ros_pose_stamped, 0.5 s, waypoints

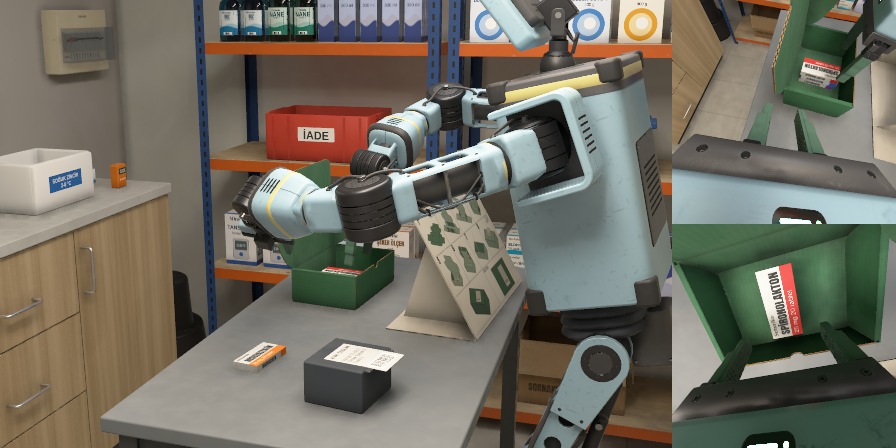R 467 31 96, 13 1 -99, 3 -100 0, 96. L 560 231 155, 18 -74 -65, -98 -14 -12, 32. Base. Camera -324 1773 641, 43 -87 -24, -90 -44 -1
right_pose: {position: {x: 0.4673, y: 0.0308, z: 0.0961}, orientation: {x: -0.998, y: -0.013, z: -0.068, w: 0.003}}
right_gripper: {position: 0.0964}
left_pose: {position: {x: 0.5605, y: 0.2311, z: 0.1554}, orientation: {x: 0.670, y: -0.613, z: 0.349, w: 0.232}}
left_gripper: {position: 0.0320}
base: {forward: 0.0000, left: 0.0000, turn_left: 0.000}

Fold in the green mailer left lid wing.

right_pose: {position: {x: 0.4672, y: 0.0308, z: 0.0971}, orientation: {x: -0.998, y: -0.013, z: -0.068, w: 0.003}}
left_gripper: {position: 0.0230}
